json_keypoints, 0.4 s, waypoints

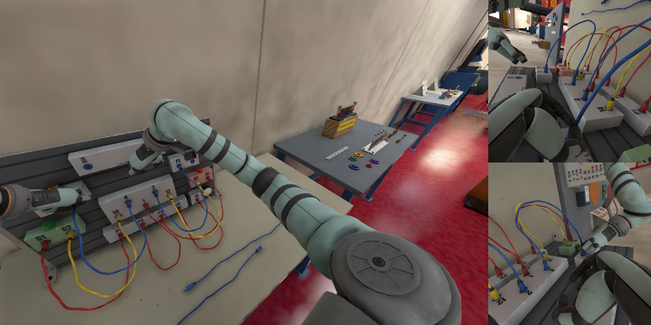R 563 -80 340, 58 -14 -81, 0 98 -18, 13, tips 14 22 91, 14 57 92, 6 37 62. L 604 109 271, 57 -3 -82, 0 100 -3, 2, tips 17 -27 91, 16 -45 90, 6 -38 53. Base. Head -38 31. Camera 102 -55 638, 64 -52 -57, -61 -79 5
{"right": {"points": [493.8, -62.4, 436.6, 562.9, -95.6, 342.9, 562.8, -63.5, 337.1], "thumb": [14.3, 21.7, 90.7], "index": [14.1, 57.4, 91.9], "middle": [5.6, 36.5, 62.2]}, "left": {"points": [535.1, 112.0, 369.6, 604.1, 119.4, 271.1, 604.0, 97.9, 271.8], "thumb": [17.3, -27.0, 90.7], "index": [16.0, -44.9, 89.8], "middle": [5.5, -37.5, 53.2]}, "base": [0.0, 0.0, 0.000], "head": [-0.656, 0.541]}

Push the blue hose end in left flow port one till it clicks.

{"right": {"points": [496.8, -62.5, 435.4, 565.6, -95.6, 341.4, 565.5, -63.5, 335.7], "thumb": [14.3, 21.5, 90.7], "index": [13.8, 57.5, 91.9], "middle": [5.6, 36.5, 62.3]}, "left": {"points": [545.4, 114.2, 368.0, 614.2, 121.0, 269.4, 614.2, 101.0, 270.0], "thumb": [14.9, -35.0, 86.7], "index": [16.7, -39.4, 88.1], "middle": [5.5, -37.5, 53.1]}, "base": [0.1, 0.0, 0.000]}
